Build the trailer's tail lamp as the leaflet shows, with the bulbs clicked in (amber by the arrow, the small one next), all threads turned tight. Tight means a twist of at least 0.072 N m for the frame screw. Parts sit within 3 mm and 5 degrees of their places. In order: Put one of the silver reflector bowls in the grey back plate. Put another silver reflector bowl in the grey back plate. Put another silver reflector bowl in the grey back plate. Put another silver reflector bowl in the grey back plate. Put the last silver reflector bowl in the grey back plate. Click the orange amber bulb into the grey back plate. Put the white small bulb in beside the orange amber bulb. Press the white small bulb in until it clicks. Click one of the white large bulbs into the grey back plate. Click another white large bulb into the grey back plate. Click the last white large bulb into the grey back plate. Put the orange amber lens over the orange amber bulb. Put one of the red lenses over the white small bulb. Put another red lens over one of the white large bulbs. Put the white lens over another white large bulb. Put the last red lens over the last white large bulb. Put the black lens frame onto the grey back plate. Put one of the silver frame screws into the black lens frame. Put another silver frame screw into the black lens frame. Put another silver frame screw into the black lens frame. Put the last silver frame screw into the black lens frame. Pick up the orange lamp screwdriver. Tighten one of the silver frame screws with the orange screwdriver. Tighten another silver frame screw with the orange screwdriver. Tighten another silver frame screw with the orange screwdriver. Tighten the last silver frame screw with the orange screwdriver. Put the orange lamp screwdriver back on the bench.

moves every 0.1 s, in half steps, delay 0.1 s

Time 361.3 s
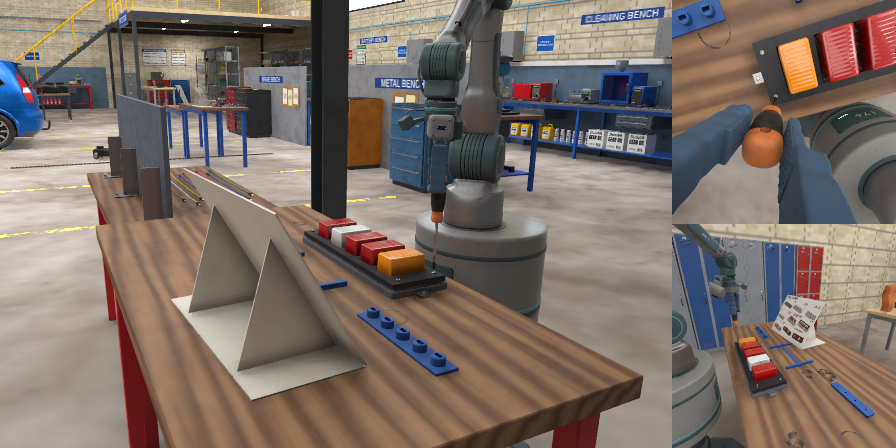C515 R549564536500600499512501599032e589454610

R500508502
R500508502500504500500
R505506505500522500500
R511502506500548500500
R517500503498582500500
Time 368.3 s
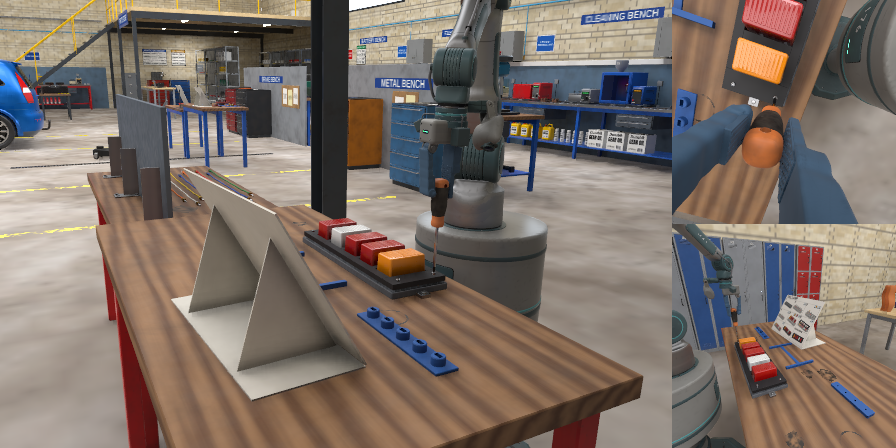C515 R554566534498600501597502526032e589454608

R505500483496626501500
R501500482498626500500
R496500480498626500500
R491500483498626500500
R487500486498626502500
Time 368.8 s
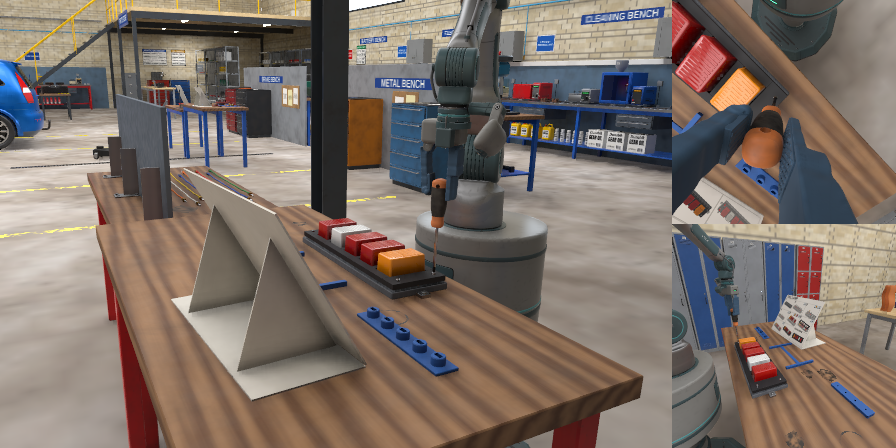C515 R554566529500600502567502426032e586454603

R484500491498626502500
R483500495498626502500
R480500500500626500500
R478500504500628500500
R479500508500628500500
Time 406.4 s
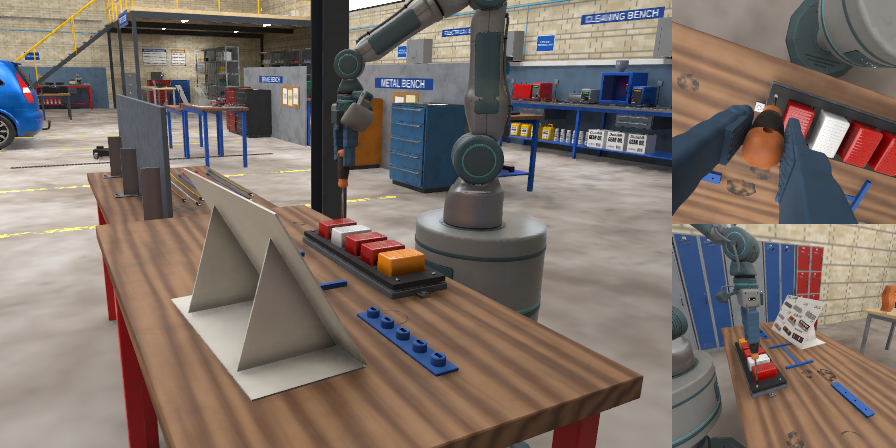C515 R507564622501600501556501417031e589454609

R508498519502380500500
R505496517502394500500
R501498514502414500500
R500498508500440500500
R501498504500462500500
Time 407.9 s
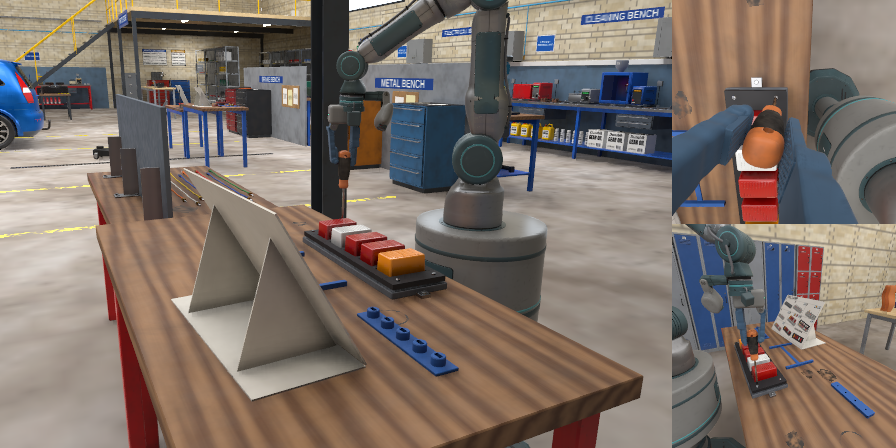C515 R508565627499600501599501516031e589454609

R507506497500522500500
R509502492500548500500
R508500486500582500500
R504500481500610500500
R498500480498622500500
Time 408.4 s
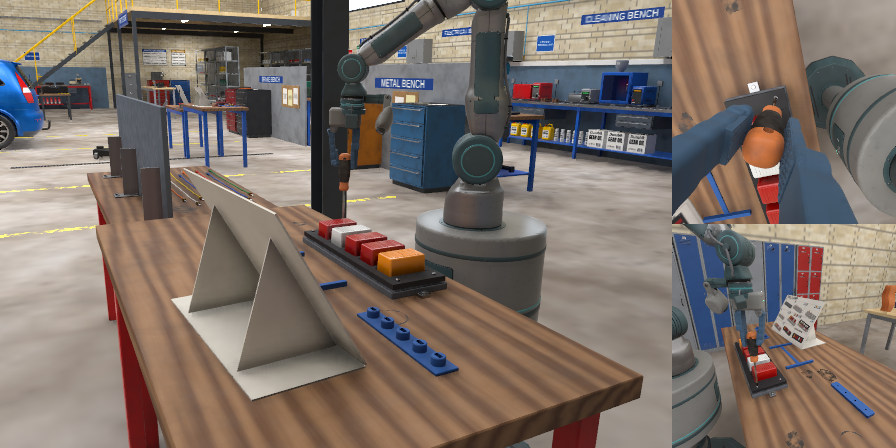C515 R509566626499600502599501484031e589454609

R494500481498626500500
R489500484498626500500
R487500486498626502500
R484500493498626502500
R483500497499626504500
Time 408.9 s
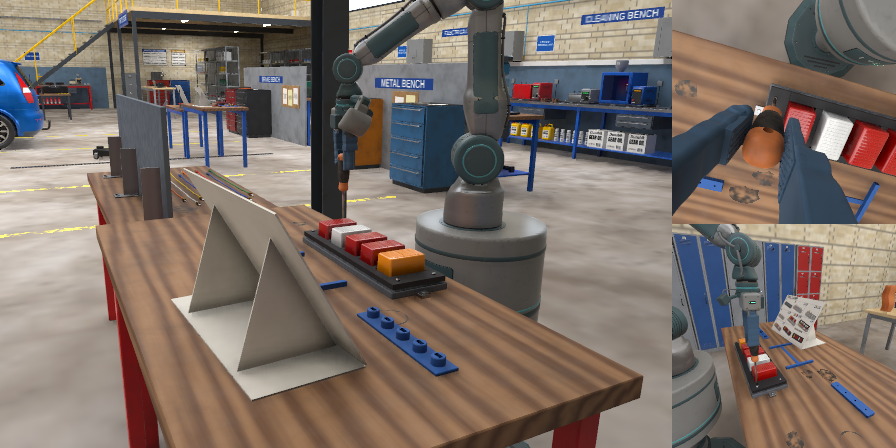C515 R506566621502600502532501405031e586454609

R482500501499626504500
R483500505501626504500
R483500509500626502500
R486500513502626502500
R491500516502626502500
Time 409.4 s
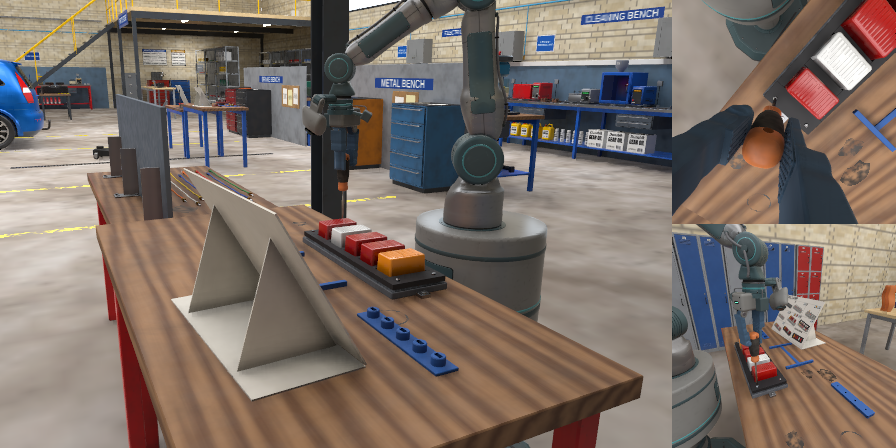C515 R501566622502600499422501437031e580454610

R496500519502628502500
R500500522502628502500
R502500522502626500500
R508500521502626498500
R512500518502626498500
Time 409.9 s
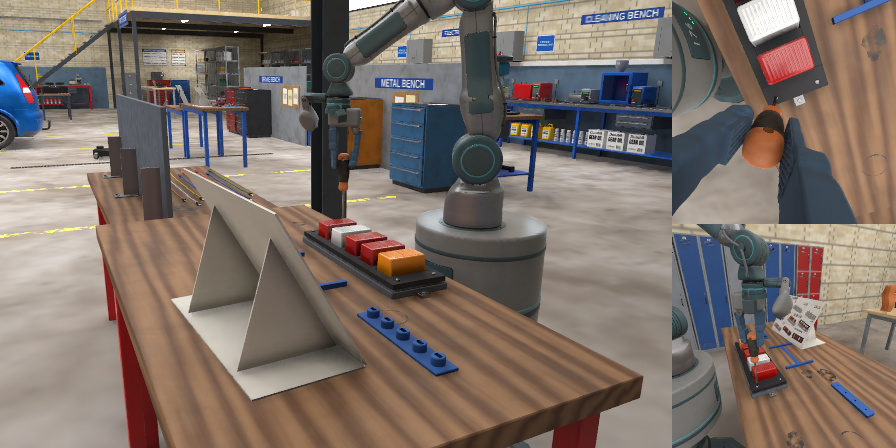C515 R500566626500600497405501531031e580454611

R515500515502626498500
R519500513502622498500
R516500509502600498500
R511498506502572498500
R505492503501538496500
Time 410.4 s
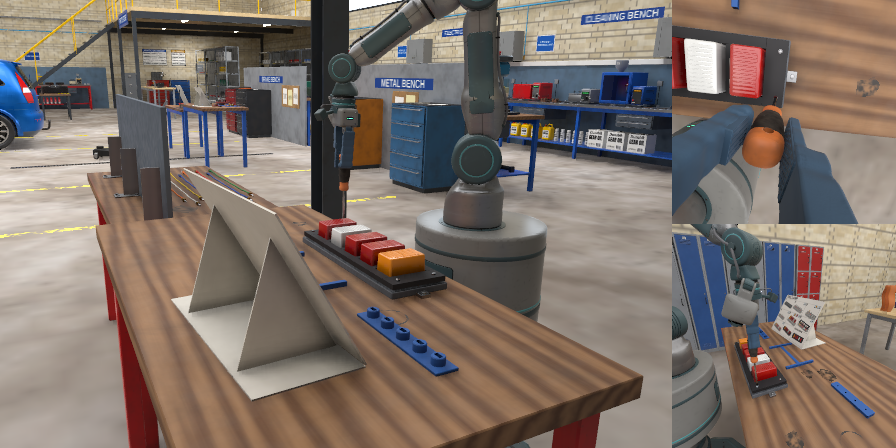C515 R503566629497600498485501599031e583454610

R500488500502512498500
R498486498502486498500
R497486496500464500500
R493490493500430500500
R490494490500398500500
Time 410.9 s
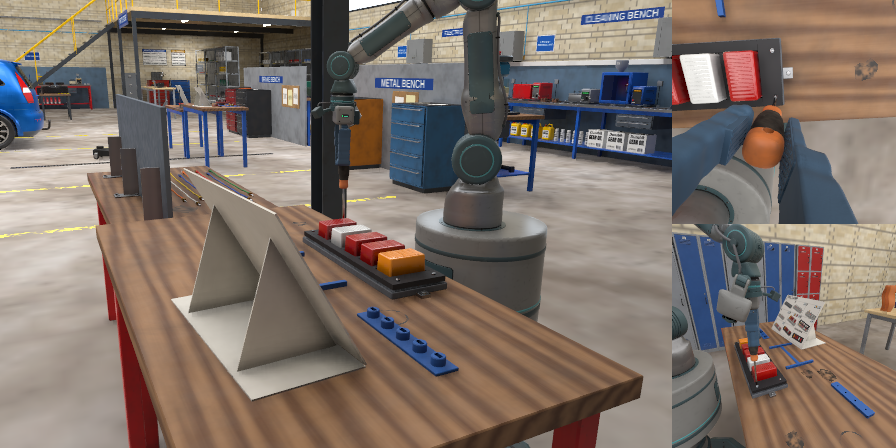C515 R502564629499600499485501599031e583454610

R491498485500380500500
R493498483498378500500
R497498482498378500500
R501498482500378500500
R506496480500378502500
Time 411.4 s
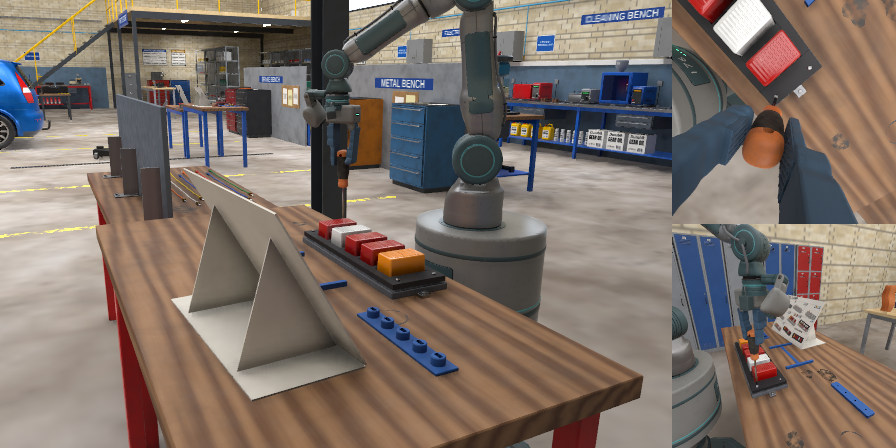C515 R499564626501600498405502532031e580454611

R511496482500378502500
R513496483498378500500
R515498485500376498500
R518498488500376498500
R519498494500376500500
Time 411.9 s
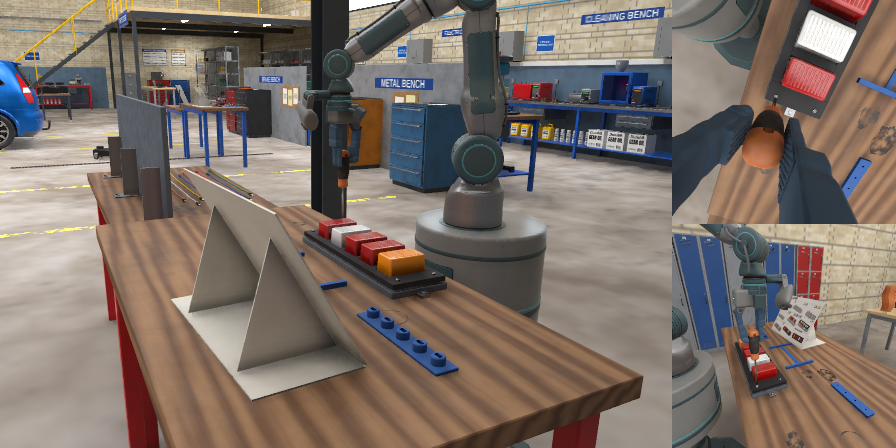C515 R501564622502600500420501440031e582454610

R520496498500378500500
R520496500500378500500
R521498504500376498500
R520498508502376498500
R517498513502378500500
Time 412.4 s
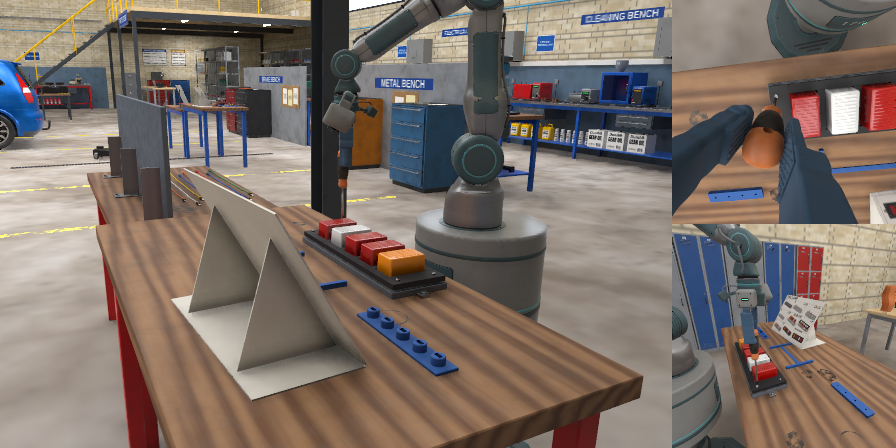C515 R506564621501600501527500404031e588454609

R513496516502378500500
R512496518500376500500
R505498517502378500500
R503498516502394500500
R501498514502414500500
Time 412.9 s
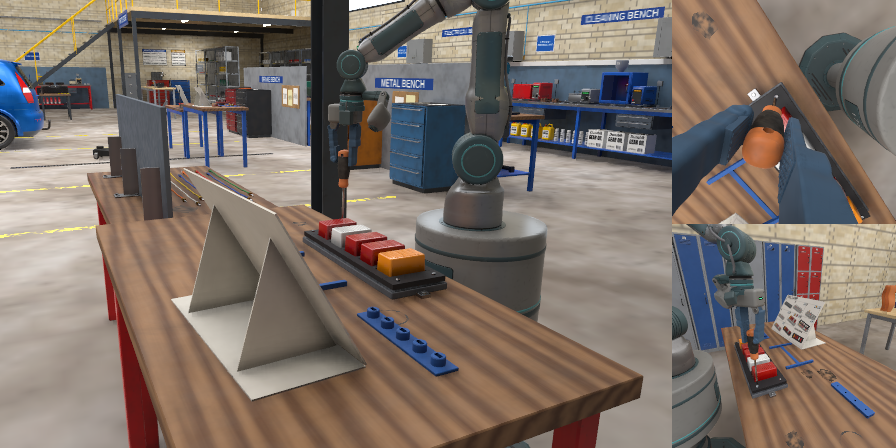C515 R508564625499600501594501467031e590454609

R500496510500440500500
R501498506500462500500
R502498502502482500500
hold
hold
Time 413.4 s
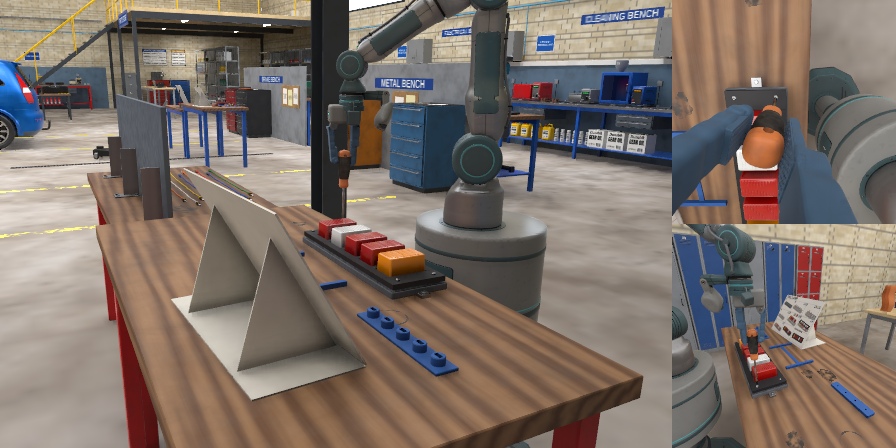C515 R508564627499600501599501515031e589454609

R502496500498500500500
hold
hold
hold
R504502501
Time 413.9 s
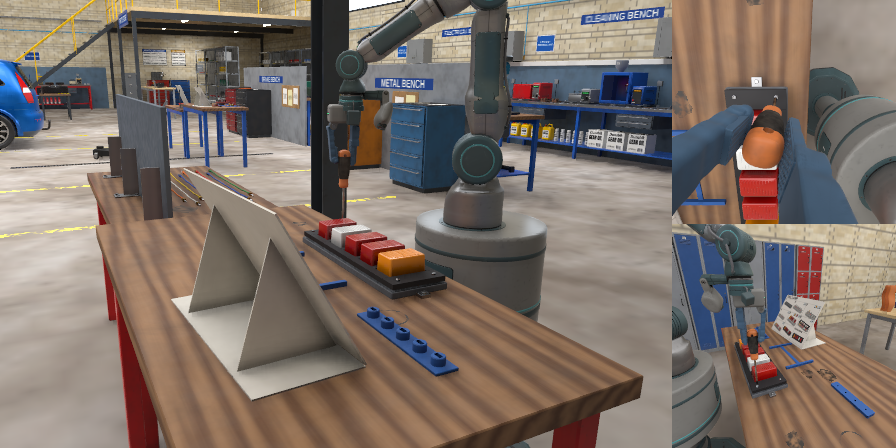C515 R508564627499600501599501516031e589454609

R504506501
R502508502
R504508499500504502500
R507506497500522502500
R509502492500548502500
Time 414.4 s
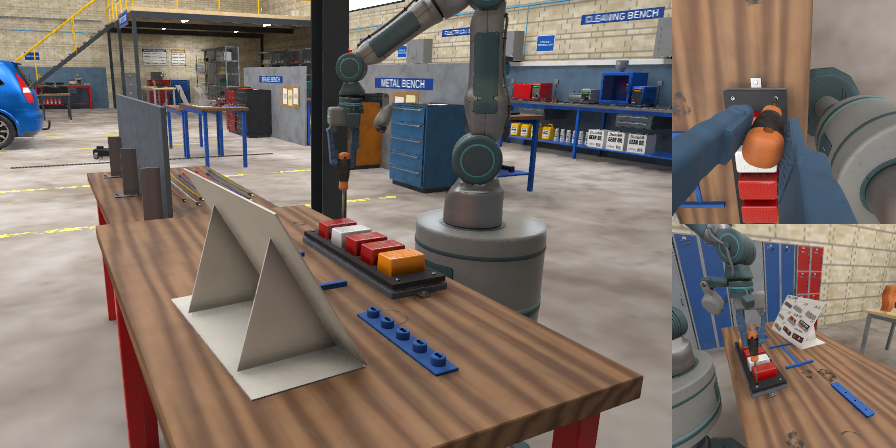C515 R508566627499600501599501515031e588454609

R506500487500582500500
R502500481500610500500
R498500480498622500500
R494500481498626500500
R489500484498626502500
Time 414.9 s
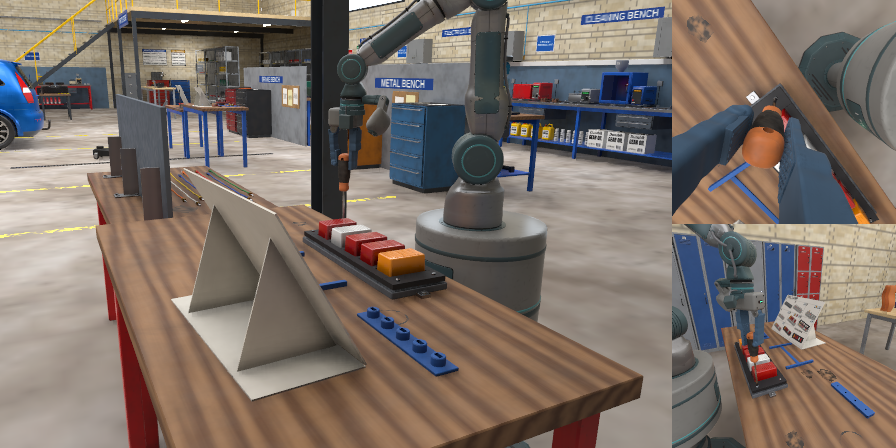C515 R508566623500600502577501436031e588454609

R487500486498626502500
R484500491498626502500
R483500495498626502500
R482500501500626502500
R483500505501626504500
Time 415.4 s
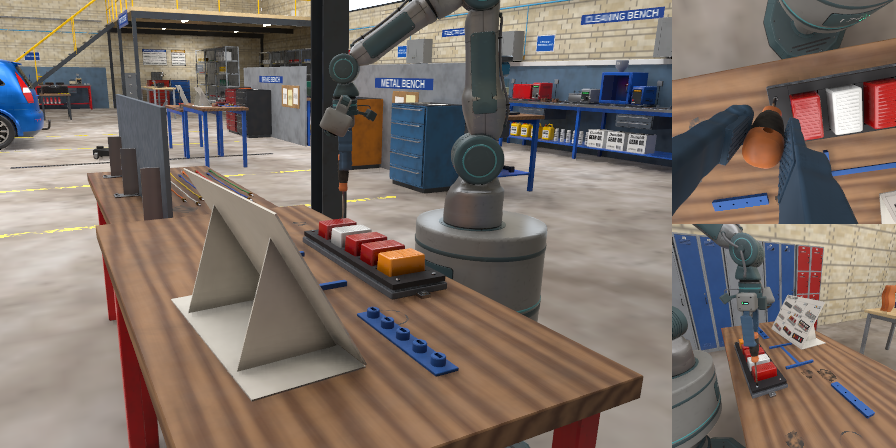C515 R504566621503600500477501403031e582454610

R486500511501626504500
R489500514502626502500
R491502516502626502500
R494502520504626499500
R500502520502626500500
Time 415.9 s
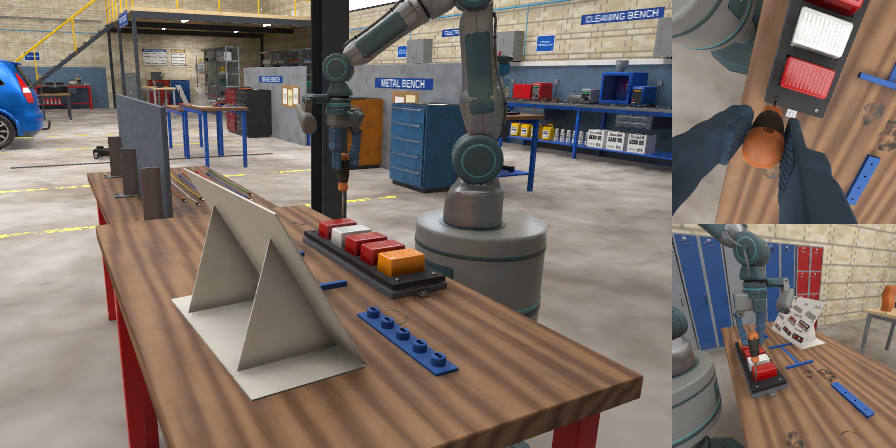C515 R500566623501600497403501477031e580454611

R502502522502626500500
R508502519502626500500
R512502518502626498500
R517502515502626498500
R519502513502622498500
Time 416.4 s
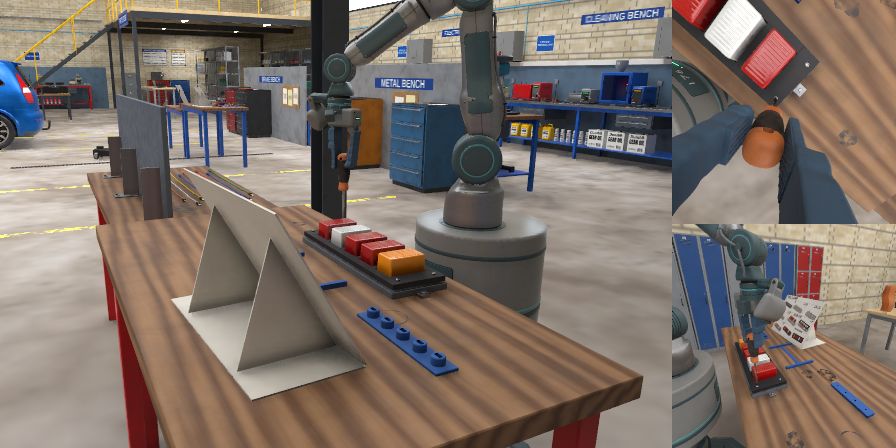C515 R500566628499600497428501569031e581454611

R516500509502600498500
R511498506502572498500
R507494503502538498500
R502488500502512498500
R498484498502488498500
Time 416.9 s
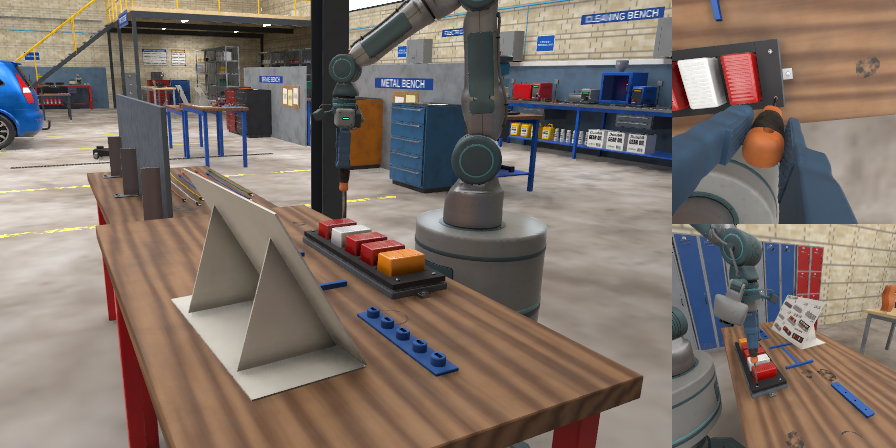C515 R503566629498600498495502600031e583454610

R495486497502464500500
R493492493500428500500
R490494490500398500500
R489498486500382500500
R493498483500378500500
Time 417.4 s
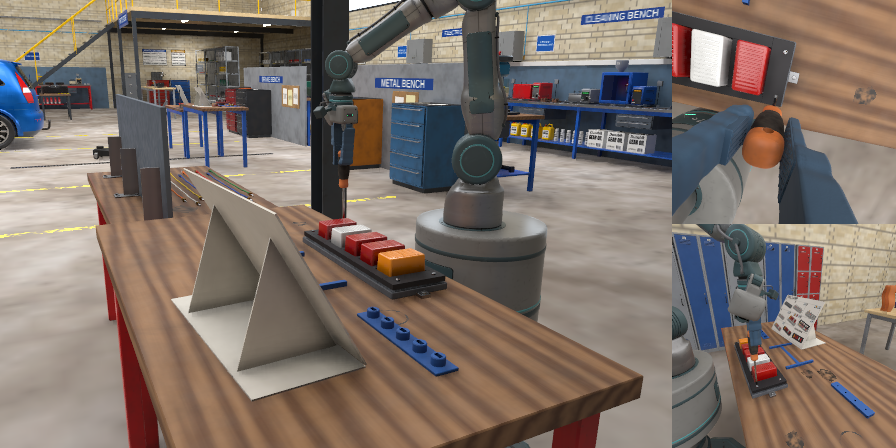C515 R501564628500600498453501588031e582454611

R499498482498378500500
R502496481498378500500
R506496480498378500500
R509496482500376500500
R511498486500376500500
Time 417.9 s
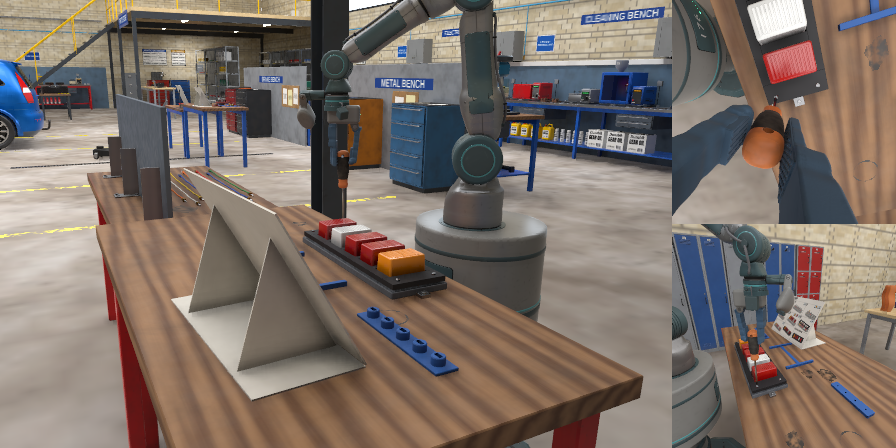C515 R500564624502600498401502490031e581454610

R516498487500376500500
R518498488500378500500
R521496492500378500500
R522496496500378500500
R520498500500376498500
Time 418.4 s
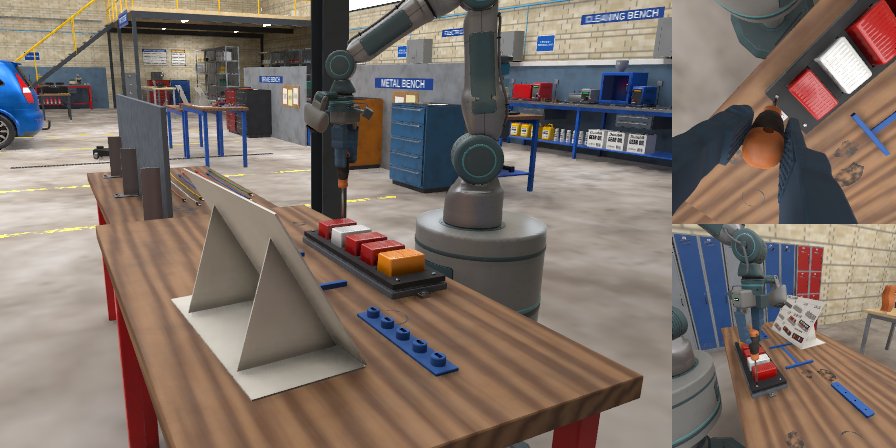C515 R503564621502600501453501412031e584454610

R522498506500376498500
R518498509500376498500
R517496513500378500500
R513498516502378500500
R512498518502378500500
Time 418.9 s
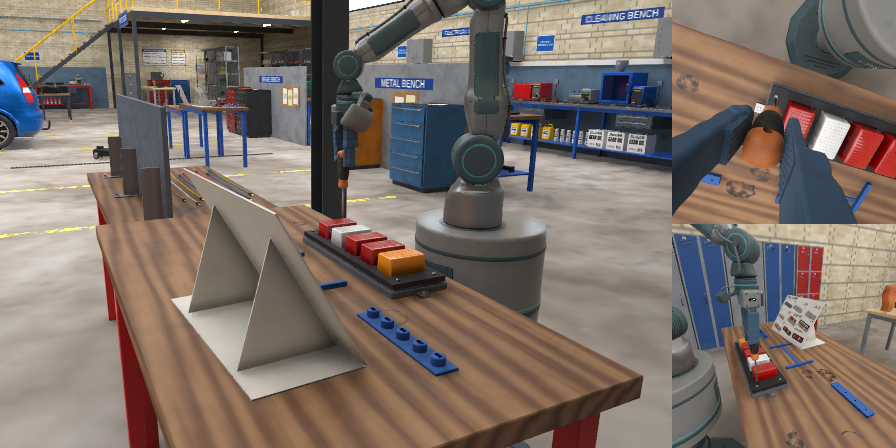C515 R507564622501600501556501417031e588454609

R507498517502378500500
R503496516502392500500
R500496512502412500500
R500496508502440500500
R501498506500464500500
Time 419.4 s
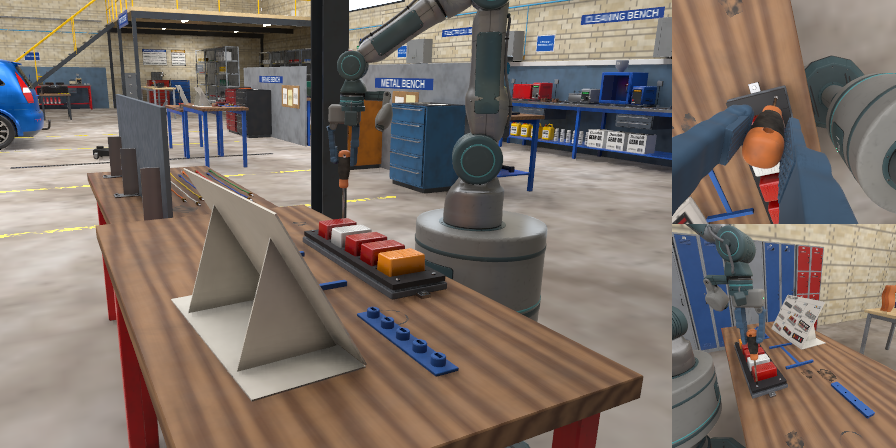C515 R508564627499600502600501504031e590454609

R503498504500484500500
R502498502
R502496500500498502500
hold
hold
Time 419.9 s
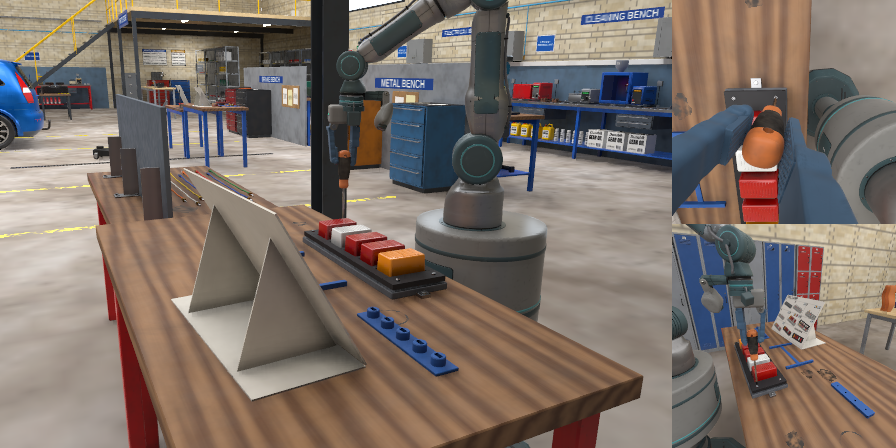C515 R508564627499600502599501516031e590454609

hold
R502502500
R502506502
R504510501
R506510499500504500500
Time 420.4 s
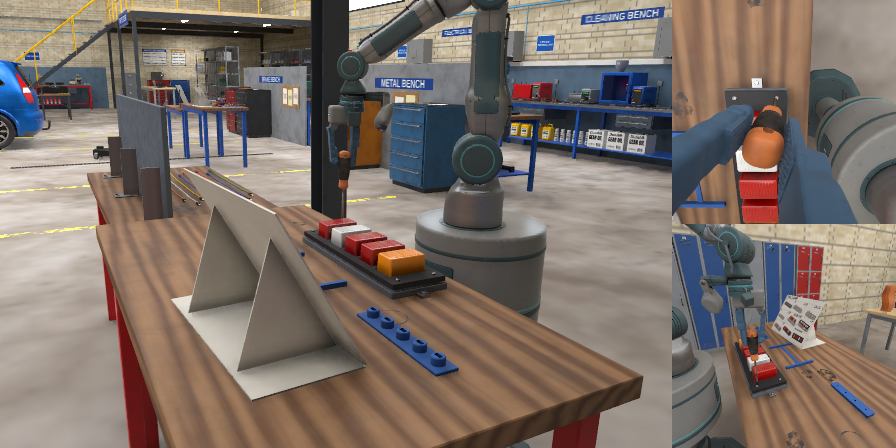C515 R508565627498600502599501516031e589454609

R507506497500522500500
R509502492500548500500
R508500486500582500500
R504500481500608500500
R498500480498622500500
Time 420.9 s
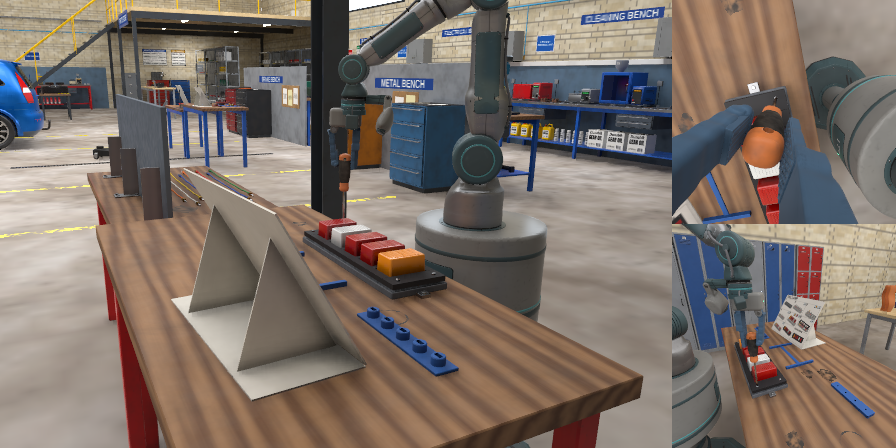C515 R509566626498600502599502484031e590454609

R494502481498624500500
R489502484496624501500
R487502486496622503500
R486502492498606502500
R489502494498586502500
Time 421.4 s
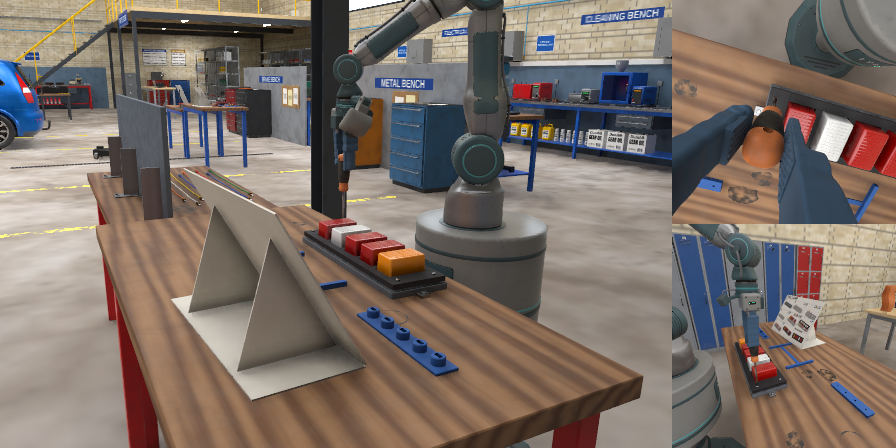C515 R507566621502600502533501406031e586454609

R489502498498576502500
R490502500501574504500
R490502502500574502500
R491502504500572502500
R491502506500572502500
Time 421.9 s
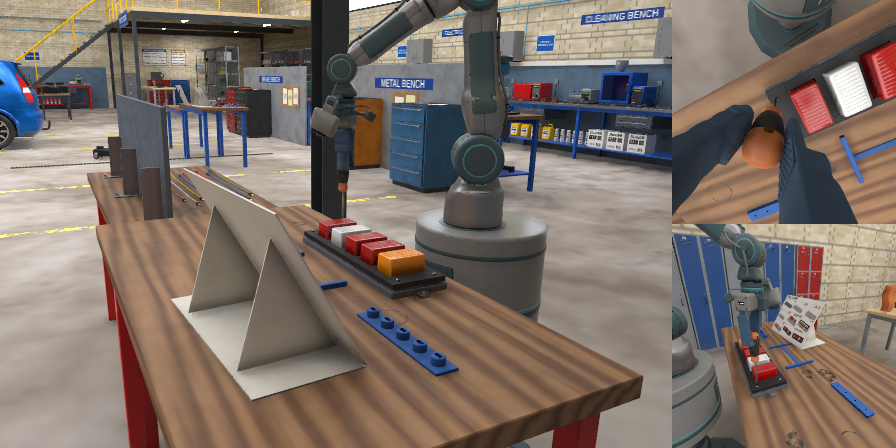C515 R504566621503600501464502407031e582454610

R493502507500574502500
R494502509502574502500
R494502509502574502500
R496502511502574502500
R496502513502574502500
